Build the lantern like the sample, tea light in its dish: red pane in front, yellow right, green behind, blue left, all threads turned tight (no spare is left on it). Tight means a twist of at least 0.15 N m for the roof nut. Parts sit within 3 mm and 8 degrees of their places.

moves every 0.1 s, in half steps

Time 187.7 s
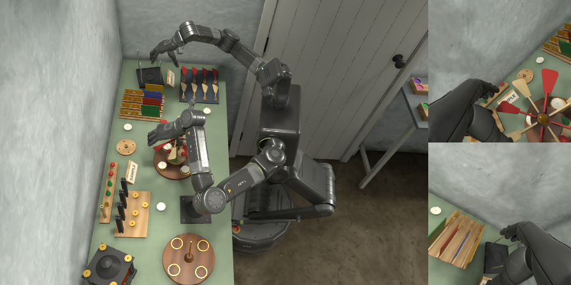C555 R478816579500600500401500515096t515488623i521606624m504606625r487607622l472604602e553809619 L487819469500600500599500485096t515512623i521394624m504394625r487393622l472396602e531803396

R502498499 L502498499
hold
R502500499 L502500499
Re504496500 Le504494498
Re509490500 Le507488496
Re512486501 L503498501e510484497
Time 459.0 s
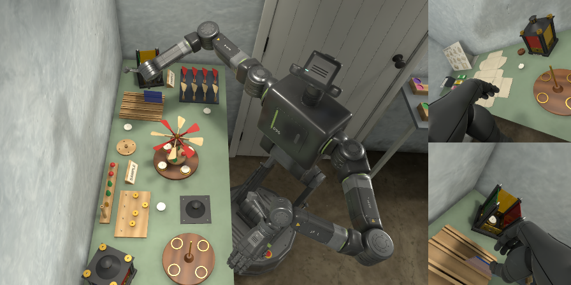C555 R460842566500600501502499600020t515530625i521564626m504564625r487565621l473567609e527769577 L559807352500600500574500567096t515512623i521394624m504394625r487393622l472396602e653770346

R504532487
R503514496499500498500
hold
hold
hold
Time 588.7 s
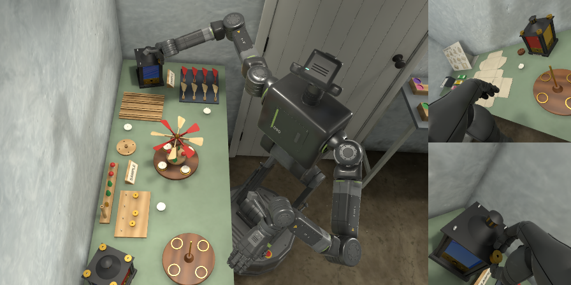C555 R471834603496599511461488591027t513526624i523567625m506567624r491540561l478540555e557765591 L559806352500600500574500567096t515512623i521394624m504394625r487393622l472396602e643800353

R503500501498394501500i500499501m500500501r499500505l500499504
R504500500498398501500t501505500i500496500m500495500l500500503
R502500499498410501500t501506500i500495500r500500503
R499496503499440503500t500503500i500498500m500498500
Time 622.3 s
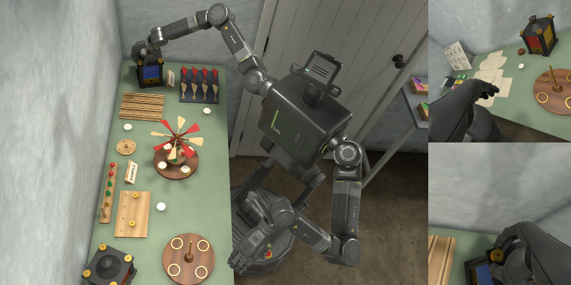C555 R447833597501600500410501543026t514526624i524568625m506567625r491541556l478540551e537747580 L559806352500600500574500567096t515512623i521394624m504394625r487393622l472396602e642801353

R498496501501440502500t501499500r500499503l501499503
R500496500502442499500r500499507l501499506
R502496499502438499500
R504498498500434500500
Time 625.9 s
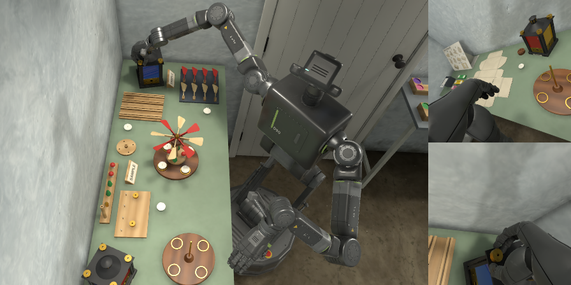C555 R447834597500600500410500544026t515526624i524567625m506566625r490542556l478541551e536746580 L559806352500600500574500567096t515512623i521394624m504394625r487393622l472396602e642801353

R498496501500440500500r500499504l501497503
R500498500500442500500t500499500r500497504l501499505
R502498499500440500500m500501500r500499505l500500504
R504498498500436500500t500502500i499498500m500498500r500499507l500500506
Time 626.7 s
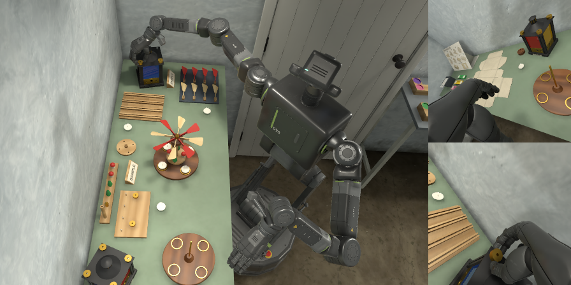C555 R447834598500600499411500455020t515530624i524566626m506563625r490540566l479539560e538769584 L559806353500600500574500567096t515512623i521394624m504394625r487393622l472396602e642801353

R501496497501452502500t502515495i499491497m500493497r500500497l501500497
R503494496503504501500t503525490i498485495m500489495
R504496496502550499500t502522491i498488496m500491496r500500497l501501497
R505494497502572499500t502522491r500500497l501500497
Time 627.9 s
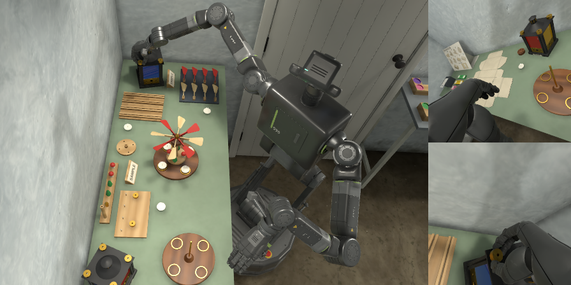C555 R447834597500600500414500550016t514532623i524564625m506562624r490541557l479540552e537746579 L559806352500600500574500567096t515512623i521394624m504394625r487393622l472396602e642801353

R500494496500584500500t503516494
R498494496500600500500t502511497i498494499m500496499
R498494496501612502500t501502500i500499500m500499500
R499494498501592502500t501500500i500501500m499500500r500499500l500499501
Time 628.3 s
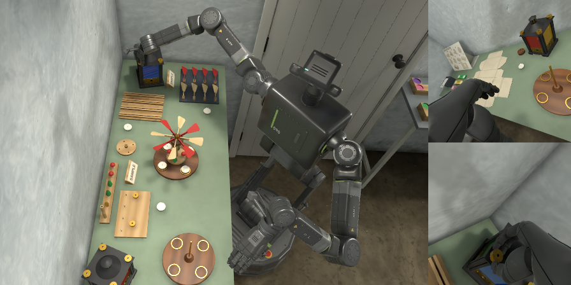C555 R447834597500600500464499593018t512531624i524564625m506563625r490541557l478541551e529750576 L559806352500600500574500567096t515512623i521394624m504394625r487393622l472396602e642801353

R499494498500510500500t502499500i501502500m500501500
R502496499499434498500t502499499i500503499m500501499
R506496499499396498500t502498500i500503500m500502499
R506496499500398500500m500502499
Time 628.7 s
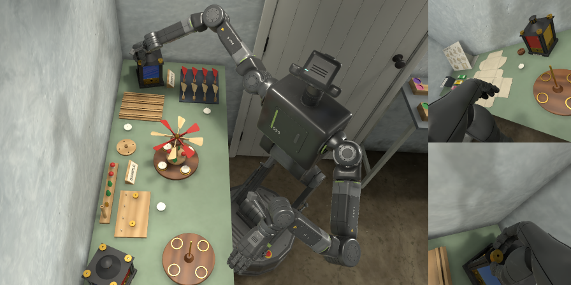C555 R447833597501600500430500571023t514529624i524567625m506565624r490540557l478540552e532747577 L559806352500600500574500567096t515512623i521394624m504394625r487393622l472396602e642801353

R504496500500414500500
R500498500500428500500t500498500m500501500r500500501e530514521
R498498501500438500500m500501501r500499502l500500503
R499498498500440500500m500501501r500500505l501499503
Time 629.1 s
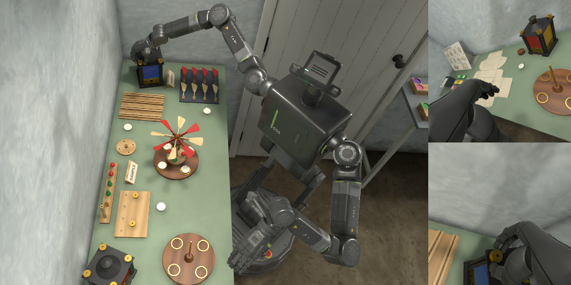C555 R447833597501600500404500529026t514527624i524568625m506567625r490540558l478540554e539748581 L559806352500600500574500567096t515512623i521394624m504394625r487393622l472396602e642801353

R502496499500440500500t501499500m500501501r500500504
R502498499500438500500r500500503l501498503
R501498497500432500500m500501500r500501504
R500498496501426502500l500500502
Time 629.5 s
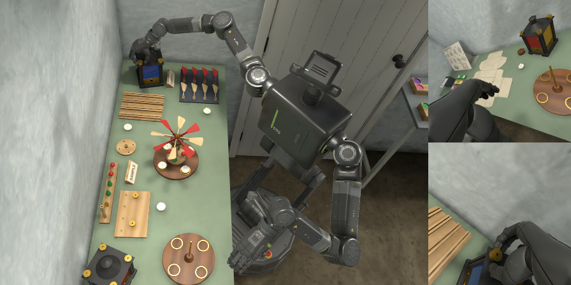C555 R447834598501600500400501492027t515526624i524568625m506568625r490540563l479538557e542761585 L559806352500600500574500567096t515512623i521394624m504394625r487393622l472396602e642801353

R500498496501424502500t500503500i499496500m500495500r500500504l500501503e467568487 Le498502501
R498498496500426500500m500496500
R499498498500430500500i500496500m500495500
R501494497501452502500t500503501i500501500
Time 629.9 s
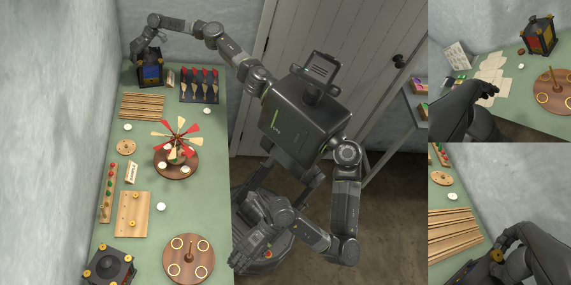C555 R446834598500600499420500440021t515529624i524565625m506564625r490540566l479539560e532772580 L559806352500600500574500567096t515512623i521394624m504394625r487393622l472396602e642801353

Rm501500500
R504494498502496499500t500502499i499498499m500499499
R504496498t501514495i499490498m500493497r500500498l500500498
Rt501517494i499489497m499490496r500500497l501500497
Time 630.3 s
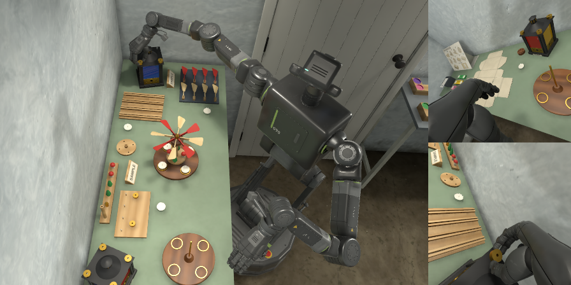C555 R446834598500600500423500437018t516531624i524564625m506563625r490540566l479539559e529772578 L559806352500600500574500567096t515512623i521394624m504394625r487393622l472396602e642801353

R504500498500512500500t502520493i499489497m499488495
R504498498500538500500r500500497l501501497
R504496498502562499500t502521493i498489497r500500497
R504496498502574499500t503523491i498487496m500489496l500500498
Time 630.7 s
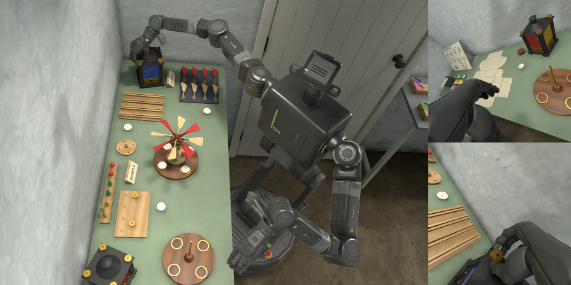C555 R447834598501600500408501461015t515532623i524563625m505561624r491540562l479540555e537770583 L559806352500600500574500567096t515512623i521394624m504394625r487393622l472396602e642801353

R504496498501578502500t503525490i497486495m500488495r500500497l500500498
R501496497501576502500t503524491l500500498
R501496497501570502500t503521492i497487496m500489495r500500497l500501498
R501496497500566500500t503519493i498488496m501491496l500501498
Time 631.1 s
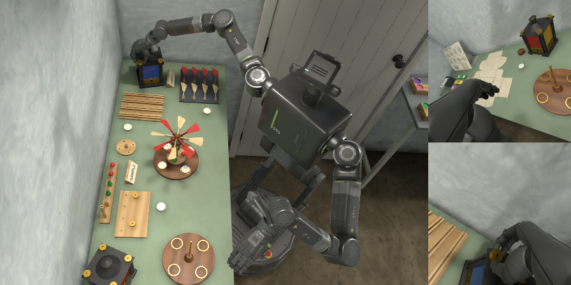C555 R447834597500600501401500511015t515532623i524563625m505560624r491540559l479540553e543759586 L559806352500600500574500567096t515512623i521394624m504394625r487393622l472396602e642801353

R501496497500562500500t502513496i499492498m501494498r499501498l500501498
R500496496498560501500t501510497i499493498m501495498
R502496495498560501500t501508498i498494499m500496499l500501499
R502498495500568500500t501507498i498495498m500496498r500501499e474492484
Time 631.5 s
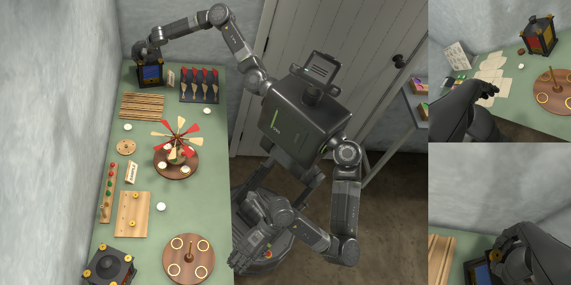C555 R447833597500600500414500551017t515531624i524564626m506562625r490540557l478541551e538748581 L559806352500600500574500567096t515512623i521394624m504394625r487393622l472396602e642801353

R500498496500586500500t501508498i498494498
R498498496500602500500t501505499i499496499m500497499
R498498496500614500500t500501500i500499500m500499500
R500498496500586500500t501500500i501501500m500501500r500499501
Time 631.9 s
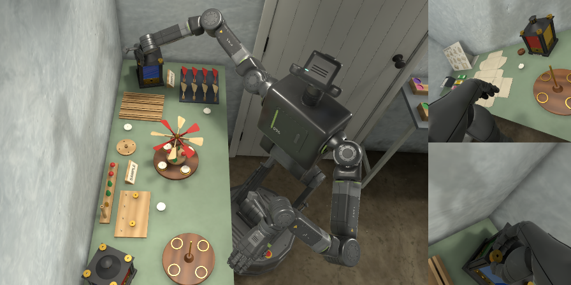C555 R447833597500600500466500594018t514530624i524563625m506562625r490541557l478542551e530753577 L559806352500600500574500567096t515512623i521394624m504394625r487393622l472396602e642801353

R501498497500502500500t501499500i500502500m500502500
R502498499500428500500t501498500i500503500m500502500
R506496499500394500500t501498500i500504500m500502500
R506496499500396500500t500497499i500504500m500503499
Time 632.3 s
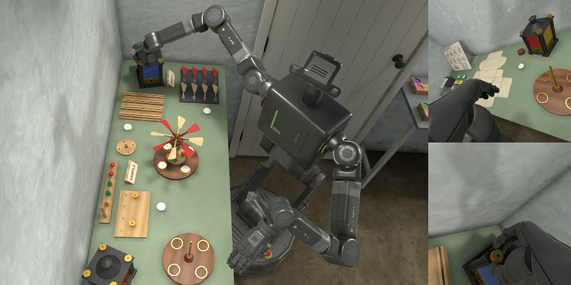C555 R447834597501600500428500569024t515528624i524567625m506565625r490540557l478542551e533749579 L559806352500600500574500567096t515512623i521394624m504394625r487393622l472396602e642801353

R504496500500412500500t500498500m500502500
R500496500501428502500t500499500m500502500l500499501
R498496501501438502500m500502500r500500502l500498503e530536525
R500498500500440500500r500501505l501497504
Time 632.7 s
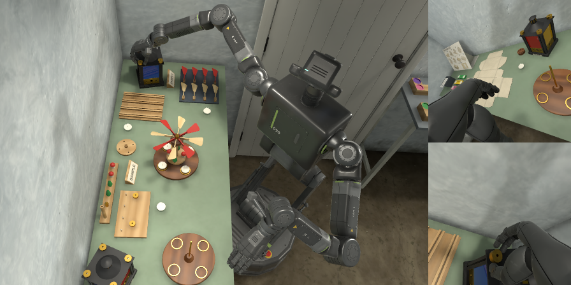C555 R447833597500600501403500526027t515526624i524569625m506568625r490540559l478540553e540750582 L559806352500600500574500567096t515512623i521394624m504394625r487393622l472396602e642801353

R502498499500440500500t500499500r500500505l501499505
R502498499500436500500t500501500i500498500m500499500r500500507l501499506
R501498497500430500500t500504500i500495500m500496500
R500498496500424500500
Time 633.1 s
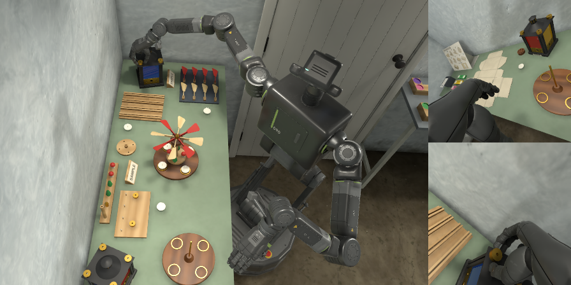C555 R447834598500600500401500488025t515527624i524567625m506567625r490540566l479539559e543763586 L559806352500600500574500567096t515512623i521394624m504394625r487393622l472396602e642801353

R498498496500422500500i500495500m500496500
R499498498500424500500t500501500i499499499m500499500
R501496497503446501500t501505499i499496499m500498499r500500499l500501499
R503496496503498501500t502516495i498491497m500493497r500500497l500500498
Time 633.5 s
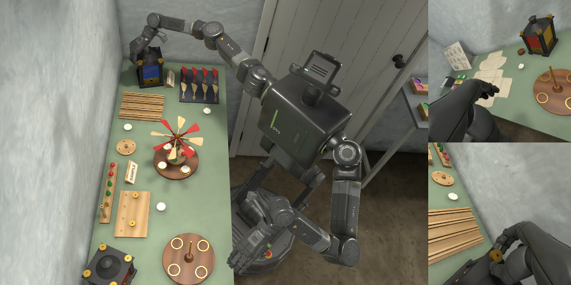C555 R446834598500600500418500442019t516530624i524564625m506564625r490540566l479539559e532771580 L559806352500600500574500567096t515512623i521394624m504394625r487393622l472396602e642801353

R504496498502546499500t502523492i498488497m500490496l501500497
R504494500500572500500t501518494i499492498m500494498r500500497l501500497
R504494498501578502500t502520493i499490497m500492497r500500497
R501494497501576502500i498489496m500491496r500500497l500500497
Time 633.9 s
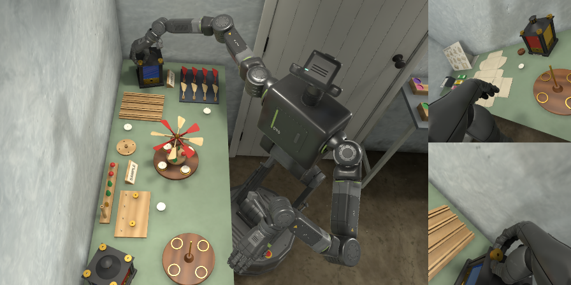C555 R447834597500600501401500487016t514532623i524564625m506563624r490540562l479539556e542765586 L559806352500600500574500567096t515512623i521394624m504394625r487393622l472396602e642801353

R501494497500570500500t503521492i498488496m500490496r500500497
R501494497500564500500r500500497l500500498
R501494497500562500500t503520492r500500497l500501498
R500494496498562501500t503519493i498489496m499492496
